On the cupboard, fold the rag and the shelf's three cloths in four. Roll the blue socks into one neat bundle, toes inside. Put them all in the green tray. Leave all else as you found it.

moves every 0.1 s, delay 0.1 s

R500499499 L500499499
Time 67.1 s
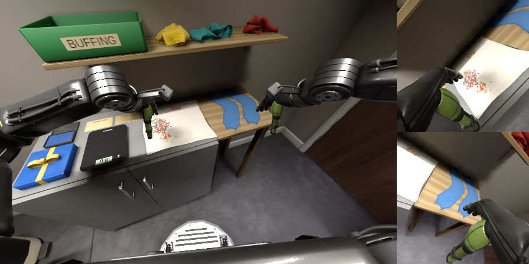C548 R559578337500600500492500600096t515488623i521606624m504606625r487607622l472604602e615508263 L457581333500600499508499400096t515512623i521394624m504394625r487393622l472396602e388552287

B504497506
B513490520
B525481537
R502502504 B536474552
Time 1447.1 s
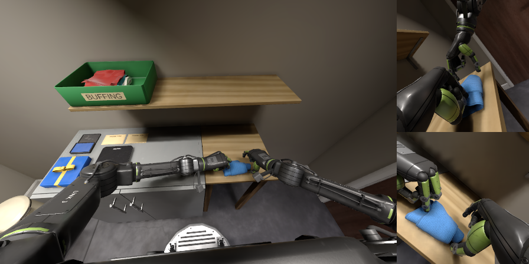C548 R562647332489598519477479595044t515506624i515587625m506543575r490540566l478539560e628581252 L537652327559579517424562478000t521456580i517452625m506457574r490460566l478462560e425600291

R507499499499501499500t500505500m500500499r500500501
R511500498498502499500t500504500r500500501
R514501498497502500500t500504500i500496500m500500501l501500500
R514501498497502500500i500496500
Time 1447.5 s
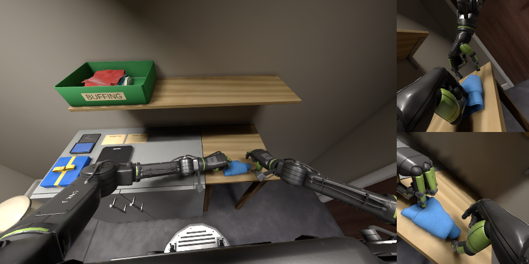C548 R567647332490598517478482596035t515511624i515580625m506543574r490540566l478539559e629578251 L537652327559579517424562478000t521456580i517452625m506457574r490460566l478462560e425600291

R512501498497502500500t500504500i500495500
R509501498497502500500t500504500i500495500
R505501498t500504500i500496500
R502501498499501499500t500504500i500496500
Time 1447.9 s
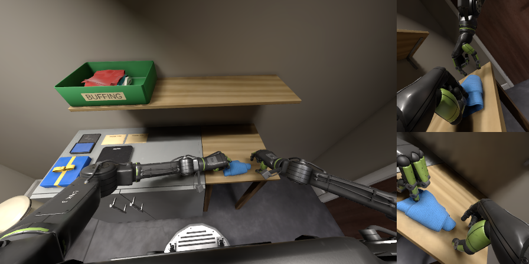C548 R571648331490599513481485597028t515516624i515575625m506543574r490540566l479539559e630574251 L537652327559579517424562478000t521456580i517452625m506457574r490460566l478462560e425600291

R500501498498501500500t500504500i500496500
R499502498498501500500t500504500i500496500
R499502498498501500500t500504500i500496500
R499502499t500504500i500496500
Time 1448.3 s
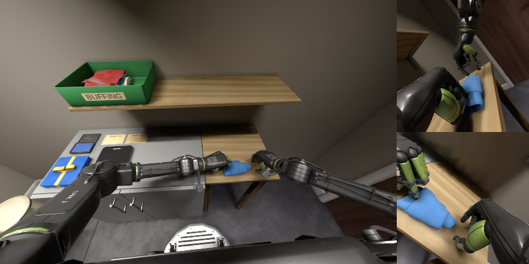C548 R572650331491599510483488598020t515521624i515570625m506543574r490540566l479539559e630574252 L537652327559579517424562478000t521456580i517452625m506457574r490460566l478462560e425600291

R499502499499501500500t500504500i500496500
R499503498498501500500t500504500i500496500
R499503498t500505500i500496500
R499502499499500500500t500505500i500496500
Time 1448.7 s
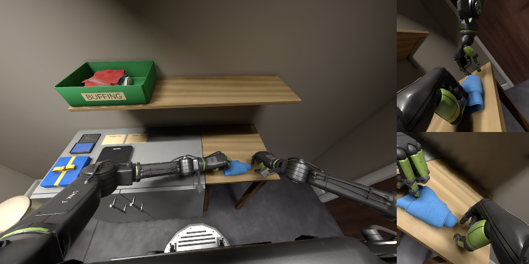C548 R572651330491599508484491598013t515526624i516565625m506543574r490540566l479539559e630576252 L537652327559579517424562478000t521456580i517452625m506457574r490460566l478462560e425600291

R499502499499500500500t500505500i500496500
R499501499499501500500t500504500i500496500
R498501498t499505500i500495500
R498501499t499505500
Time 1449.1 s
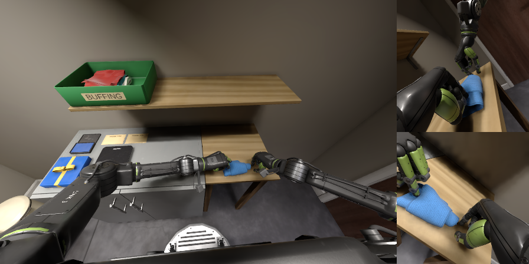C548 R572653330491599506484492598005t516531624i516561625m506543574r490540566l479539559e630577252 L537652327559579517424562478000t521456580i517452625m506457574r490460566l478462560e425600291

R498500499t500501500i500499500
R497499499t501505498i501494498m500500499r500500499
R496499499t500502499i500498499m500501500
R496499499t501506499i501495499m500500499r500500498l500500499
